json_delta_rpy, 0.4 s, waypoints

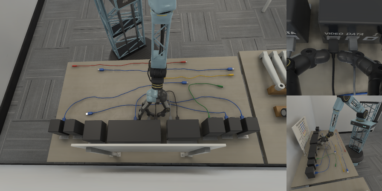R 781 -247 44, 55 -42 -72, -58 -82 4, 12, tips 0 -20 158, 30 95 176, 0 15 161, -30 95 176. Base. Camera 992 -383 976, -36 14 -92, 53 85 -7

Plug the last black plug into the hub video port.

{"arm": {"position": {"x": 9.1, "y": -6.7, "z": -1.2}, "rotation": {"roll": -0.2, "pitch": 0.0, "yaw": -3.2}, "grip": 0.00, "thumb": {"thumb_x": 0.0, "thumb_y": 15.9, "thumb_z": -9.8}, "index": {"index_x": 0.0, "index_y": 0.4, "index_z": 0.0}, "middle": {"middle_x": 0.0, "middle_y": -25.1, "middle_z": -16.0}, "ring": {"ring_x": 0.0, "ring_y": -0.4, "ring_z": 0.1}}}
